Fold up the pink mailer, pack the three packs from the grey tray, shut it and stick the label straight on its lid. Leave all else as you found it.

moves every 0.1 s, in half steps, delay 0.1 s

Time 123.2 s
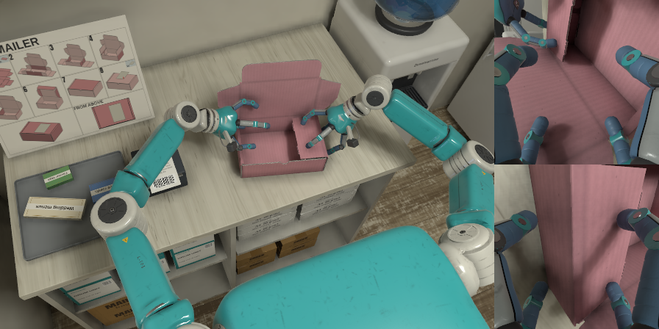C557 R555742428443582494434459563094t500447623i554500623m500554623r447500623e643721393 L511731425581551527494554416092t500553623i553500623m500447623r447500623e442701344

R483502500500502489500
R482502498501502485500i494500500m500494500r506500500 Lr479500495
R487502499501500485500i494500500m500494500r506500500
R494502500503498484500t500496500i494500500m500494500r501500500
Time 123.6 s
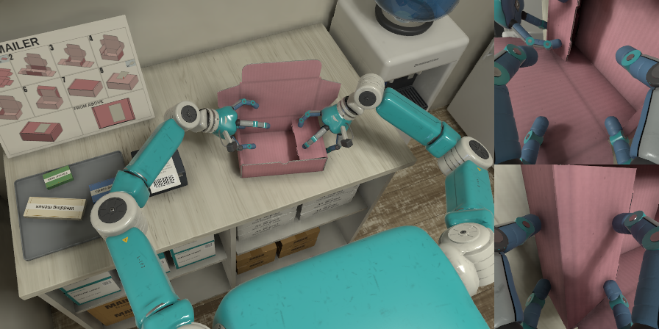C557 R553743428451587495431465563085t500451623i548500623m500549623r452500623e639718395 L511731425581551527494554416092t500553623i553500623m500447623r447500623e442701344

R496502501502500482500
R496502501502500482500i495500500m500494500
R499502503500500483500i495500500
R501504502501500485500i495500500m500495500
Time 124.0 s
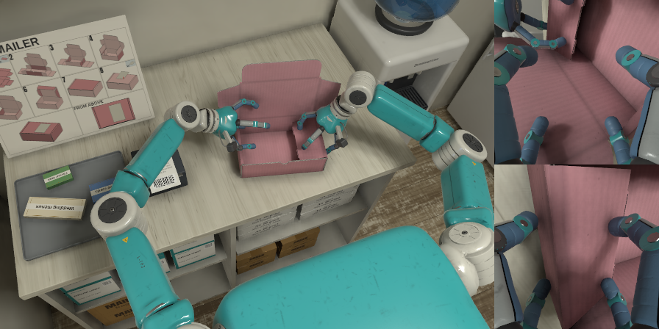C557 R553743428462592496427473563084t500448623i544500623m500545623r452500623e634715398 L511731425581551527494554416092t500553623i553500623m500447623r447500623e442701344

R501506504501500487500i495500500m500495500
R503508503502500489500i495500500m500495500
R503508503502500489500i500500501m500499500
R505508502500500489500t500509500i491500499m500491499r511500500
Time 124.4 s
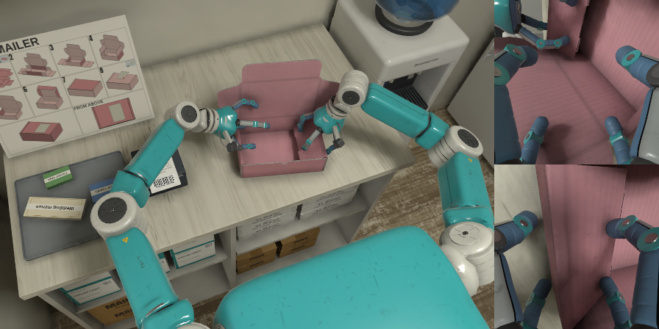C557 R553745428471596497425479562082t500447623i543500623m500543623r452500623e632713399 L511731425581551527494554416092t500553623i553500623m500447623r447500623e442701344

R503508503500500489500 Lr480500495
R503508501500500489500
R504506500500500489500i494500499
R505506502501500491500r501500500
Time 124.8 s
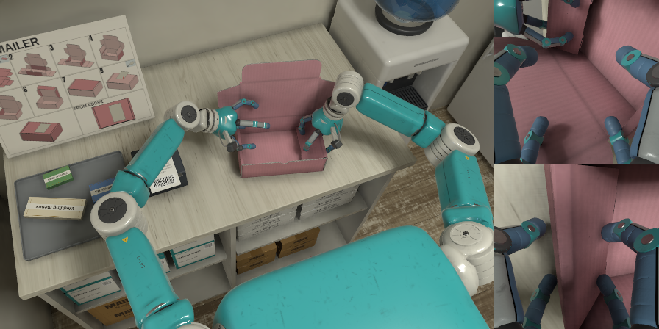C557 R554746428478598497423484562069t500456623i537500622m500538622r463500623e630713400 L511731426581551527494554416092t500553623i553500623m500447623r448500623e442701344

R505506502502500493500
R505504502502500493500
R503504503501500491500 Lr478500495
R503504503499500492500
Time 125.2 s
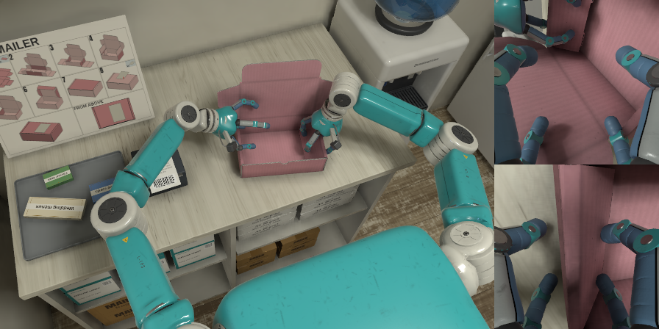C557 R555747428484599499423488562067t500456623i536500622m500537622r463500623e629712400 L511731426581551527494554416092t500553623i553500623m500447623r448500623e442701344

R503504503500500494500t500507500i491500499m500491499r507500499
R504502500502500493500i491500499
R504502500501500491500t500507500i491500499m500491499
R503500503499500492500t500507499i489500498m500490498r507500498
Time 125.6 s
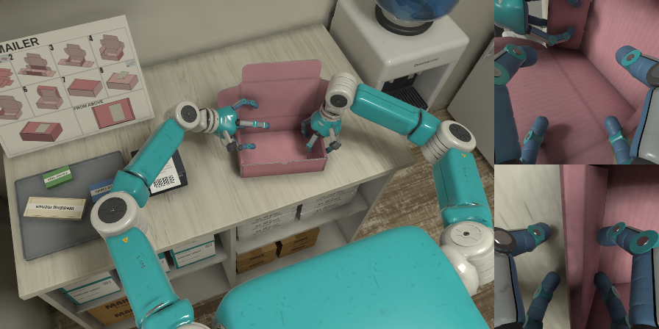C557 R556748428489599499422492562056t500463623i531500622m500532622r469500622e627711401 L511731426581551527494554416092t500553623i553500623m500447623r448500623e442701344

R503498503500500494500t500507499i488500498m500489498r508500498
R503498501502500493500t500508498i487500497m500488497r509500498
R504500500502500493500t500508498i487500496m500487497r509500498
R505500502t500507498i487500496m500487496r508500498 Lr477500495
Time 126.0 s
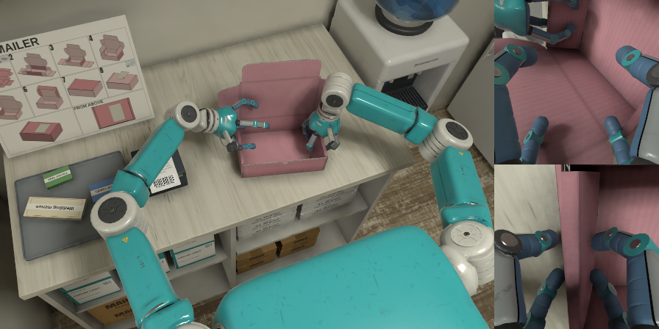C557 R556748428494600500422495562040t500472621i524500621m500525621r477500620e625710401 L511731426581551527494554416092t500553623i553500623m500447623r448500623e442701344

Rt500506499i486500496m500486496r509500498
R505500502499500498500t500505499i485500495m500485495r509500497
Rt500504499i484500494m500484494r511500496
R505500502t500505498i483500492m500483493r512500495
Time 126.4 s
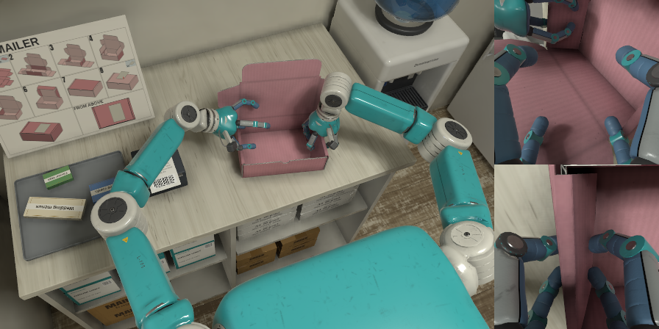C557 R556748428494600500422495562034t500477620i523500622m500524622r478500621e625710401 L511731426582551527494554416092t500553623i553500623m500447623r448500623e442701344

Rt500505498i482500491m500482492r513500494
R507498502t500506498i481500491m500481492r514500494
Rt500507497i480500490m500480490r515500493
Rt500507497i479500489m500479490r516500492
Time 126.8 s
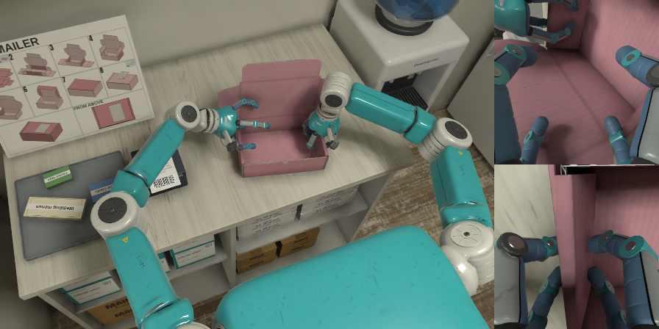C557 R556747428494600500422495562032t500477620i522500622m500523622r479500621e625710401 L511731426582551527494554416092t500553623i553500623m500447623r448500623e442701344

R505498502t500508497i478500489m500478489r517500492 Lr477500495
R505496502t500509496i477500488m500477488r519500491
Ri476500487m500476487r520500490
Rt500510495i476500486m500476487r521500489
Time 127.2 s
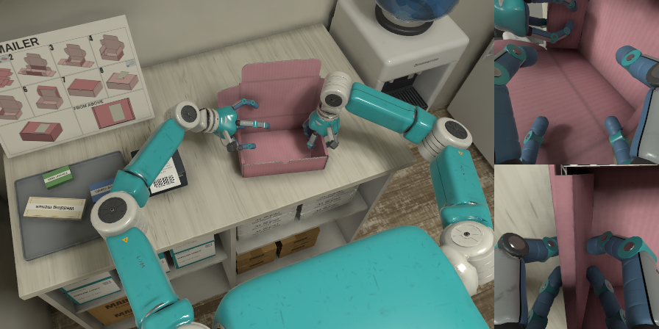C557 R556747428494600500422496562026t500478620i517500620m500518620r480500621e625710401 L511731426582551527494554416092t500553623i553500623m500447623r447500623e442701344

Rt500510495m500479488r521500488
R504496500t500509495i481500488r521500488
Rt500512495i482500490m500483490r522500487
Ri481500489m500481489r523500487
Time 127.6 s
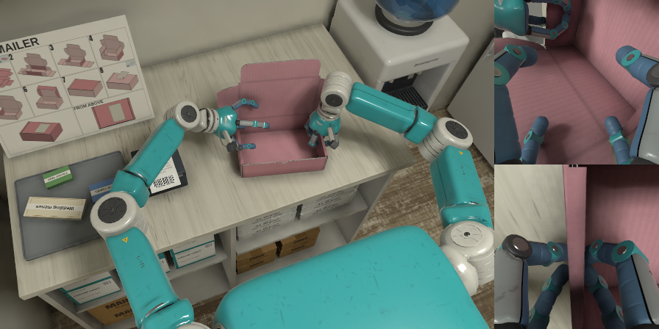C557 R557747428495600500422496563013t500484617i510500617m500510617r484500619e625710401 L511731426581551527494554416092t500553623i553500623m500447623r447500624e442701344

hold
Ri481500487r523500485
R501500502m500481487 L502510499
R499506503 L506492500
